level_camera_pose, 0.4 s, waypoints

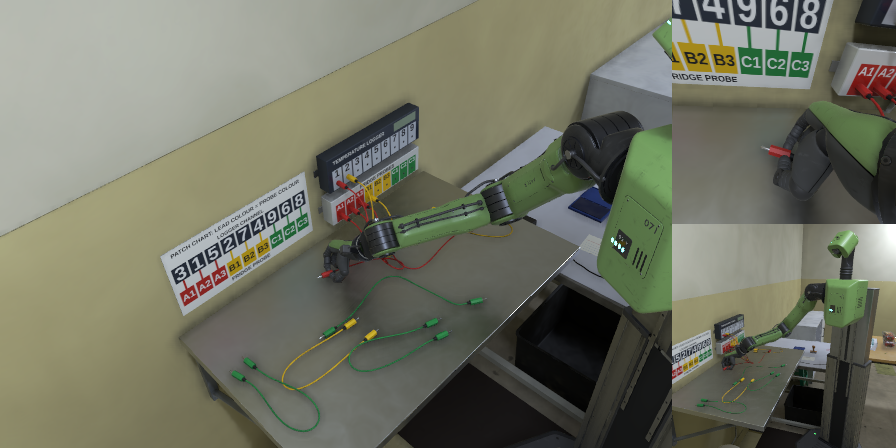R -100 1018 998, -41 89 -17, -38 0 93, 1, tips 17 35 105, 18 58 107, 7 44 65, -10 42 57. Base. Camera 1030, -5 65 76, 100 8 0
R475754499459589483462500593001t500500500i500500500m500500500r500500500 B500500500

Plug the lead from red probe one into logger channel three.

R473739492454587483470502595000t502510496i502491496m500501498r500500499
